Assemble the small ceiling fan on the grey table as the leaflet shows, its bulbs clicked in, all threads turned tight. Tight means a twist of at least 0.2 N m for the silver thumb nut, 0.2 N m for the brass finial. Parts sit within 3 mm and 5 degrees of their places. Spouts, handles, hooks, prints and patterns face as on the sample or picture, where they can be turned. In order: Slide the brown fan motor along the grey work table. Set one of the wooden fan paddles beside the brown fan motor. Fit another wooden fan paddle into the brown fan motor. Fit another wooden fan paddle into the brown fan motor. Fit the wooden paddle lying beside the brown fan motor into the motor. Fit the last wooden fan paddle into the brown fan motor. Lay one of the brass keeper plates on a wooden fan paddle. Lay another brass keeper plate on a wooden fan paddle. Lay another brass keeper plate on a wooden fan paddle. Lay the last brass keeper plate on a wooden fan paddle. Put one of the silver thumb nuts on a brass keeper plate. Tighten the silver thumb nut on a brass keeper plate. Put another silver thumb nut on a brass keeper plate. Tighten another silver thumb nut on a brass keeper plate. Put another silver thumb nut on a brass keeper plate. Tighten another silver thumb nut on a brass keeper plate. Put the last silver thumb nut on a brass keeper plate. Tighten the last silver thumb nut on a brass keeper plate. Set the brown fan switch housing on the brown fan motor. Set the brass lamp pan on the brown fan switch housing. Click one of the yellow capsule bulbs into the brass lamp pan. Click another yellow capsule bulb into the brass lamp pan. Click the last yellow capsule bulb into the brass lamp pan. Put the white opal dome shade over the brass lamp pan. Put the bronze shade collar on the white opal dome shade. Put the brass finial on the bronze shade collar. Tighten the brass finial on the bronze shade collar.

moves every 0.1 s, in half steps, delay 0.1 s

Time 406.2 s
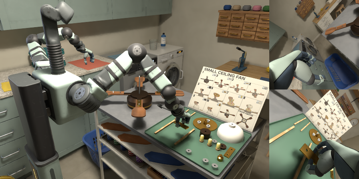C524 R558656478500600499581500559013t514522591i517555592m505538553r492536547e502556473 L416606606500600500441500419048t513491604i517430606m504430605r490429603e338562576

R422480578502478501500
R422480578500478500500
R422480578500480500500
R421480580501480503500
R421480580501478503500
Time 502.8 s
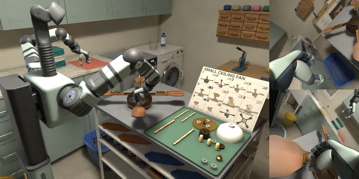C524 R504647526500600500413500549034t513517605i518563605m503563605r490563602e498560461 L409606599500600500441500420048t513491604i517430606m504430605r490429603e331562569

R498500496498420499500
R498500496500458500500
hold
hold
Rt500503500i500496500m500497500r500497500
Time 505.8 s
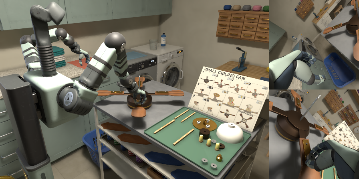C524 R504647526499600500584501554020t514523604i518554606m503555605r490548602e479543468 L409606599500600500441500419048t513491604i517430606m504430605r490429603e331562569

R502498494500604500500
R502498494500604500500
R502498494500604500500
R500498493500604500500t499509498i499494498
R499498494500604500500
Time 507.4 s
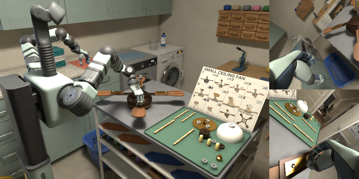C524 R505647525501600500552500414023t512519605i518554606m503555605r490549602e465564499 L409606599500600500441500420048t513491604i517430606m504430605r490429603e331562569

Ri500501500m500502500r500502500
Rt499495500i500505500m500505500r500506500
Rt500495500i499509500m500506500r500510500
R499500497t501498500r500511500
Ri499504500
hold
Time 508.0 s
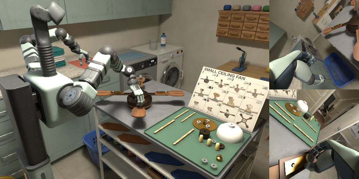C524 R505647525500600500552500415034t512515605i518562606m503561605r490558602e465564499 L409606599500600500441500419048t513491604i517430606m504430605r490429603e331562569

Ri500499500
R502500497500476500500t500498500i500501500m500502500r500503500
R502500497499436502500t500495500i500505500m500506500r500506500
R499498497500404500500
R497498498500392500500
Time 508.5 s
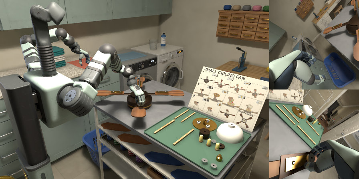C524 R505648525500600500568500427037t512514605i517564606m503564605r490565602e466560496 L409606599500600500441500420048t513491604i517430606m504430605r490429603e331562569

R496498500500390500500
R498500499500392500500
R498500499500392500500
R498500499500392500500
R499498497502392501500e572486408
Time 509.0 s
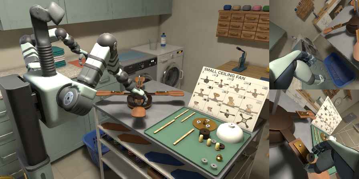C524 R504648526500600499599501517044t512511605i517568606m503568605r490568602e469546480 L409606599500600500441500420048t513491604i517430606m504430605r490429603e331562569

R499498497502394501500
R500500496501396498500e572512408
R499500497501396498500
R498498499500394500500
R498498499500390500500
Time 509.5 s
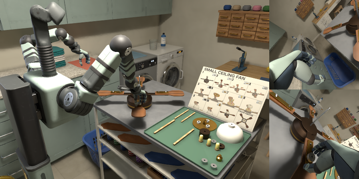C524 R504648526500600500544501590044t512511605i517568606m503568605r490568602e487546457 L409606599500600500441500420048t513491604i517430606m504430605r490429603e331562569

R499500497500390500500
R500500496501390498500
R499500497501390498500
R499500497500390500500
R499498497498390499500t500505500i500497500m500497500r500497500
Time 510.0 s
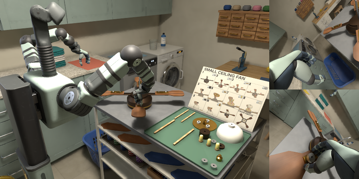C524 R504648526500600500448500586044t512511605i517568606m503568605r490568602e497555455 L409606599500600500441500420048t513491604i517430606m504430605r490429603e331562569

R498498496498390499500i500495500m500495500r500495500
R498498496498390499500i500495500m500495500
R498500496498392499500t501505499m500499499
R499500494498390499500t500501500m500499500
R500498496497390501500m500499500
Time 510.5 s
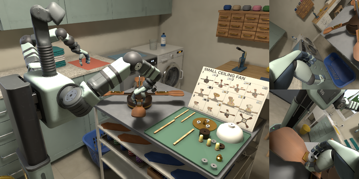C524 R504648526501600500400501504034t512516605i517563606m503563605r490563602e496566473 L409606599500600500441500420048t513491604i517430606m504430605r490429603e331562569

R499498497497408501500t500499500
R499498497500450500500
R499498494500486500500
hold
Rt500503500i500496500m500497500r500497500
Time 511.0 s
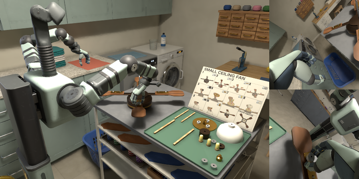C524 R504647526500600500417500444033t513517604i517563606m503562605r490563602e492573485 L409606599500600500441500419048t513491604i517430606m504430605r490429603e331562569

R499500497500500500500t500505500i500494500m500495500r500495500
Ri500494500m500495500r500495500
Rt500504500i500494500m500495500r500495500
R499498497t500499500i500494500m500495500r500495500
Ri500498500m500495500r500495500
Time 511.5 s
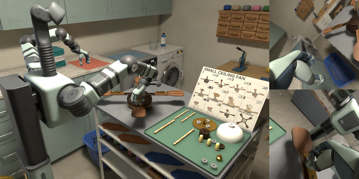C524 R504648526500600500417500444024t513521605i517557606m503557605r490558602e492573485 L409606599500600500441500420048t513491604i517430606m504430605r490429603e331562569

Ri500499499m500495500r500495500
Rt500504499i500495498m500499499r500494500
Rt500509498i500493498m500499498r500495500
Rt501511498i500492498m501498498
Rt500508499
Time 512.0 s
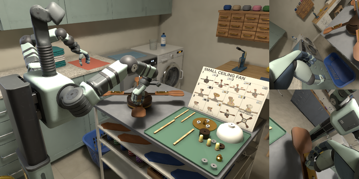C524 R504647525500600500417500444021t513521604i518555605m503554605r490550602e492573485 L409606599500600500441500420048t513491604i517430606m504430605r490429603e331562569

hold
hold
hold
R499500497500530500500t501509498i499492498m500497499
R499500497500558500500t501515496i499488497m500495499
R499500494502570501500t502520493i499485495m500493498
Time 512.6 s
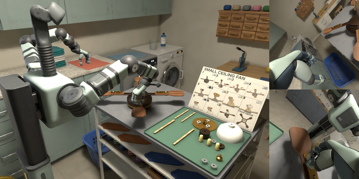C524 R504647526500600499410500456020t512522604i518554606m504555605r490548602e493573484 L409606599500600500441500420048t513491604i517430606m504430605r490429603e331562569

R498500496502572501500t503523492i499484494m500492497
R498500496502572501500t504524491
R498500496500568500500t505520493i499487495m500493497
R498500496500544500500t505519494i499488496
Rt507521493i499487496
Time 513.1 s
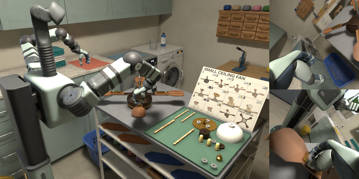C524 R504648525500600499401500516019t510523604i518552605m503555605r490548602e497566472 L409606599500600500441500420048t513491604i517430606m504430605r490429603e331562569

Rt508524491i499485495m500492497
R499500497500500500500t508525490i499485494m500491497
Rt506519494i499488496m500493498
Rt502506499i499496499m501498500
Rt499499500i499500500m501501500
Rt500499500i499501500r500501500
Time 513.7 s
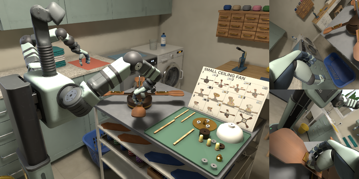C524 R504647525500600500402500519019t510523604i519553606m503555605r490548602e497565470 L409606599500600500441500419048t513491604i517430606m504430605r490429603e331562569

R499500497m500501500r500502500
Rt501500500i500501500m500501500
Rt501497500i500503500m500503500r500504500
Rt501494500i500509499m500508499r500509500
Rt502494500i499510499m500506500r500511500
Rt502498500i499506500m500503500r500510500
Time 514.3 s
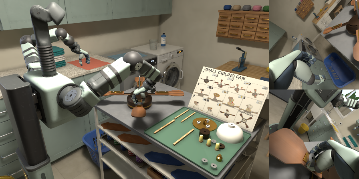C524 R504648525500600499402500519028t510518604i519557606m503559605r490553602e497565470 L409606599500600500441500420048t513491604i517430606m504430605r490429603e331562569

R499498497501494498500i499501500
R499498497501456498500r500502500
R500498500500416500500
R502500501498396499500
R502498501498400499500e471534565
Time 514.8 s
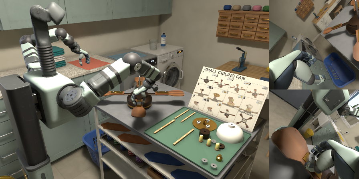C524 R504647525500600500401500489034t512516604i518562605m503562605r490563602e496568476 L409606599500600500441500420048t513491604i517430606m504430605r490429603e331562569

R499498497500436500500
R498498496500476500500
hold
Rt501501500i500499500m500498500r500498500
Rt501505500i500496500m500495500r500495500
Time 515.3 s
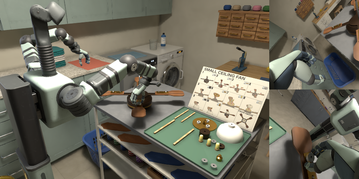C524 R504647526500600500417500444034t512516604i517562605m503562605r490562602e491572485 L409606599500600500441500420048t513491604i517430606m504430605r490429603e331562569

Ri500496500r500495500
R499498497500500500500i500496500m500495500r500495500
Rt500503500i500496500m500495500r500495500
Rt500503500i500496500m500495500r500495500
Rt500503500i500496500m500495500r500495500
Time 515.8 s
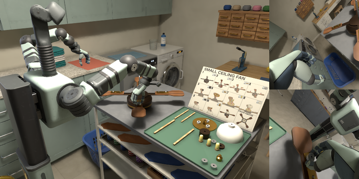C524 R504647526500600500417500444024t513521604i517558605m503556605r490556602e492573485 L409606599500600500441500419048t513491604i517430606m504430605r490429603e331562569

Rt500501500i500499500m500499500r500496500
Rt500505499i500498499m500499499
Rt501509497i500495498m500498498
Rm500497498
Rt501509498i500494499m501495499r500499500
Rt500506499i500495499m501496499
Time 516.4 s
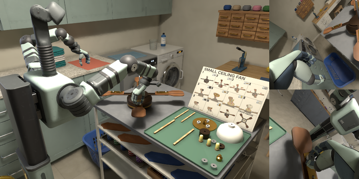C524 R504647526500600500417500444020t513522604i518556605m503554605r490550602e492573485 L409606599500600500441500420048t513491604i517430606m504430605r490429603e331562569

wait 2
Rt500507499
hold
R500500496500516500500t501512497i499493498m500495498
R500500496500544500500t501518494i499490497m500494497
R500500496502564501500t502518494i499489497
R500500493502570501500t503519494i500488497m500493498r500499500
R497498493502572501500t506521493i500487496m500491497
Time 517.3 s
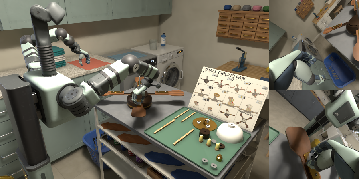C524 R505648526500600500405500468019t510524604i518555605m503555605r490550602e494571480 L409606599500600500441500420048t513491604i517430606m504430605r490429603e331562569

R497500493500572500500t508523492i499486496m501490497
R497500493500556500500t510525490i498487495m501489496
R499500494500530500500t511525490
Rt513526490
hold
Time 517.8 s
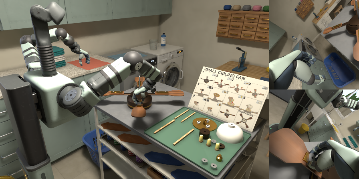C524 R504647525500600500402500519018t507524603i518554605m504555606r490549602e497564470 L409606599500600500441500419048t513491604i517430606m504430605r490429603e331562569

R499500494
Rt507513496i500493498m500494498
Rt499500500i500499500m500499500
Ri500501500m500501500r500501500
Rt500499500
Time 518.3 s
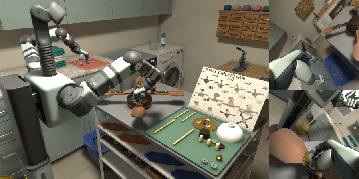C524 R504647525500600500402500519020t506522604i518554605m503555606r490549602e497564470 L409606599500600500441500420048t513491604i517430606m504430605r490429603e331562569

Ri500501500m500501500r500502500
Rt502500500i500501500m500501500r500502500
Rt502496500i500505500m500505500r500506500
Rt505493500i500508500m500507499r500510500
Rt506494500r500511500
Rt505497500i500503500m500502499
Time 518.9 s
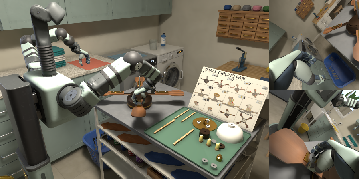C524 R504648525500600500402500520032t509517604i518561605m503562605r490557602e497564470 L409606599500600500441500420048t513491604i517430606m504430605r490429603e331562569

Rt502500500
Rm500499500
R498498499500476500500
R500498500500434500500t501501501
R499500502500404500500
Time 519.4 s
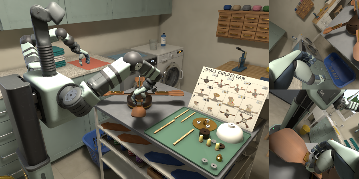C524 R504647525500600500400500508034t512516604i518563605m503562605r490562602e497565471 L409606599500600500441500420048t513491604i517430606m504430605r490429603e331562569

R499500502498392499500
R498498499498416499500
R499498497500458500500
R499498494500488500500
hold
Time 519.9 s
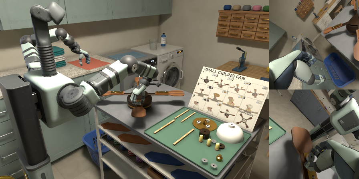C524 R504648526500600500417500444033t513517605i518563605m503562605r490563602e492573485 L409606599500600500441500419048t513491604i517430606m504430605r490429603e331562569

Rt500504499i500498500m500497500r500496500
Rt500506499i500496500m500496500r500495500
Rt500505500m500496500r500495500
Ri500496500m500496500r500495500
Rt500498500i500496500m500496500r500495500
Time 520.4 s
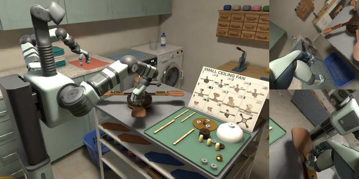C524 R504647526500600499417500444026t513520604i518559605m503558605r490558602e492573485 L409606599500600500441500420048t513491604i517430606m504430605r490429603e331562569

Ri500496500m500496500r500495500
Ri500496500m500496500r500495500
Ri500496500m500496500r500495500
Ri500496500m500495500r500495500
Rt500504500i500499500m500500499r500499500
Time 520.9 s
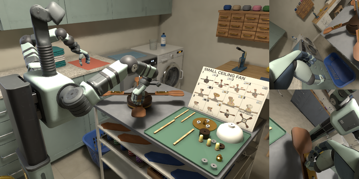C524 R504647525500600499417500444023t513518604i518554605m503554605r490550602e492573485 L409606599500600500441500420048t513491604i517430606m504430605r490429603e331562569

Rt500508499i499498499m500499499
Rt501512497i499495498m500498498
Rt500509498i499496498
Rt500507499i500495499m500496499r500499500
hold
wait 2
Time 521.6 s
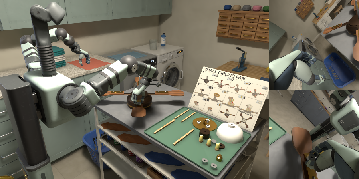C524 R504647525500600499417500444020t513521604i518554605m503553605r490549602e492573485 L409606599500600500441500420048t513491604i517430606m504430605r490429603e331562569

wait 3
R498500496
hold
hold
R499500497500530500500t499510497i500494498
R498500496503558499500t500517495i499490497m501495498
R499500494503572499500t501523492i499487495m501493497
R499500494502572501500t504526491i499486495m501491497
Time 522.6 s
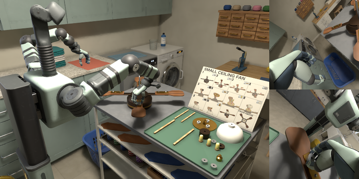C524 R504647525501600500405500468019t510521604i518552605m503554605r490549602e494571481 L409606599500600500441500420048t513491604i517430606m504430605r490429603e331562569

R498500496502572501500t508528489i499486494m500489495
R497500498500568500500t511531487i499485494m500487495
R497500498500544500500t513531487i498487494m500486494
Rt514531487
Rt516531487
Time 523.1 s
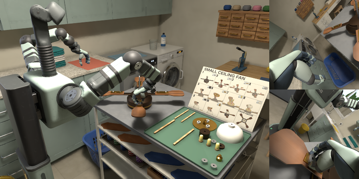C524 R504648524500600500402500519017t504523603i518550604m503555605r490549602e497564471 L409606599500600500441500420048t513491604i517430606m504430605r490429603e331562569

hold
Rt513524492i500490497m500489496
Rt504509498i500497499m500496499
Rt499500500i500501500m501500500
Rm501501500r500501500
Rt499500500i499501500m500501500r500502500
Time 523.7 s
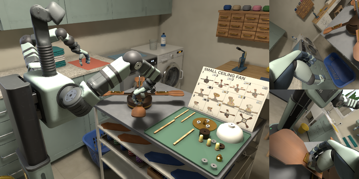C524 R504648525500600500402500519019t505521604i518551604m503555606r490549602e497564470 L409606599500600500441500420048t513491604i517430606m504430605r490429603e331562569

Rt500500499i499501500m500501500
Rt501498500i500503500m500503500r500504500
Rt503494500i500508500m500506499r500509500
Rt507494501i500511501r500511500
R499498497t507497501r500509500
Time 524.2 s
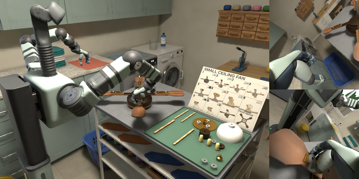C524 R504648525500600500402500519029t505517604i518557604m503560605r490555602e497564470 L409606599500600500441500419048t513491604i517430606m504430605r490429603e331562569

Rt505500501i500504501m500501500
hold
R499498497500492500500t501501500i500499500
R501500498500456500500t501501500
R500500500500416500500
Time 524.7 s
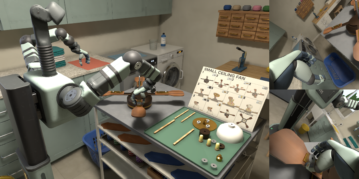C524 R504647525500600500401500514034t512516605i518563605m503562605r490562602e497564471 L409606599500600500441500420048t513491604i517430606m504430605r490429603e331562569

R502500501498398499500e479544567
R502498501498400499500
R498498499500436500500
R498498496500476500500
hold
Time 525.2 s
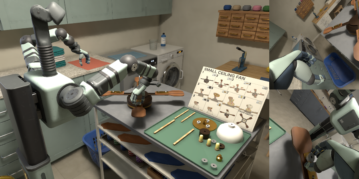C524 R504648526500600500417500444034t512516605i518562605m503562605r490562602e492572485 L409606599500600500441500419048t513491604i517430606m504430605r490429603e331562569

Rt501502500i500498500m500499500r500498500
Rt501505500i500495500m500495500r500495500
Ri500495500r500495500
Rt500505500i500495500m500495500r500495500
Rt500499500i500495500m500495500r500495500
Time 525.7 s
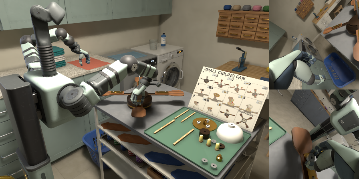C524 R504648525500600500417500444026t513520605i518558605m503558605r490558602e492573485 L409606599500600500441500420048t513491604i517430606m504430605r490429603e331562569

Rt500499500i500495500m500495500r500495500
Ri500495500m500495500r500495500
Ri500499500m500495500r500494500
Rt500503500i500498500m501500500
Rt500508498i500496498m500500499
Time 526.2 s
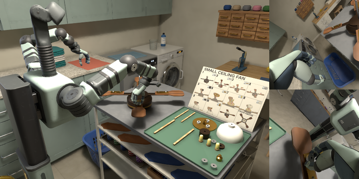C524 R504647525500600500417500444023t513518605i518554606m503553606r490550602e492572485 L409606599500600500441500420048t513491604i517430606m504430605r490429603e331562569

Rt501512498i500493498m500499499
Rt500509498i500494498
Rt501509498i499493498m500496499r500499500
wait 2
R499500497500530500500t502516496i500489497m500495498
R499500497500558500500t503525492i500485495m501493497
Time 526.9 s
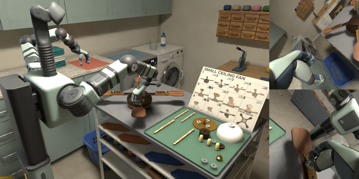C524 R504648525500600500417500444020t513520604i517553605m503553605r490547602e492572485 L409606599500600500441500420048t513491604i517430606m504430605r490429603e331562569

R499498494502570501500t504529489i499483493m501492496
R498498496503572499500t505531487i498482493m501490496
R495500497501572498500t504523492i498487495m500491496
R494498498500568500500t506525491i499487495m500489496
R496498502502544501500t509528489i499486495m500487495
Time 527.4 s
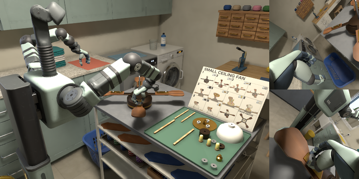C524 R504648524500600500400500500017t509523604i518550605m504555606r490547602e496566474 L410606599500600500441500420048t513491604i517430606m504430605r490429603e331562569

Rt512532486i499486494m500486494
Rt513532486i498487494
hold
Rt510525491i498490496m500489495
Rt503509498i500496499m500496499
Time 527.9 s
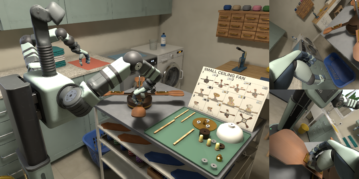C524 R504648524500600500402500519017t507523604i518548605m503555606r490548602e497564470 L409606599500600500441500420048t513491604i517430606m504430605r490429603e331562569

Rt499500500i501500500m501500500
Rt500499500m500501500r500501500
Ri500500499m500501500r500502500
Rt500500499i500501500m500501500
Rt500498500i500503500m500503500r500504500
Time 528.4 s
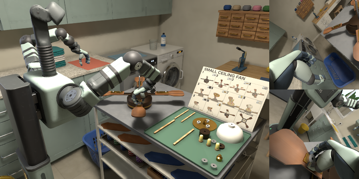C524 R504648525500600500402500519021t507520604i519550605m503557606r490549602e497564470 L409606599500600500441500419048t513491604i517430606m504430605r490429603e331562569

R498498499t502495500i500509500m500506500r500509500
Rt504494500i500513500m500506499r500510500
Rt505497500i498512500m500503499r500510500
Rt504500500i498505500
Ri499500500
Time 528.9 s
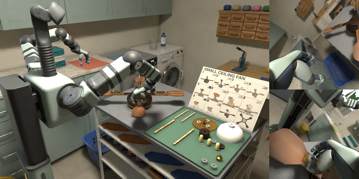C524 R503647525500600500402500519036t511515604i519564605m504562605r490560602e497564470 L409606599500600500441500419048t513491604i517430606m504430605r490429603e331562569

R499500497500494500500
R501500498500458500500
R500500500498416499500
R502500501498394499500
R502498501498398499500e470534566
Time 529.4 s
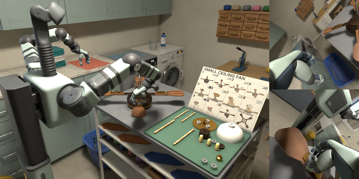C524 R504648525500600500402500480034t512516604i518562605m504562605r490562602e496568476 L409606599500600500441500420048t513491604i517430606m504430605r490429603e331562569

R500498500500434500500
hold
hold
Rt500501500m500499500r500498500
Rt500504500i500496500m500496500r500494500
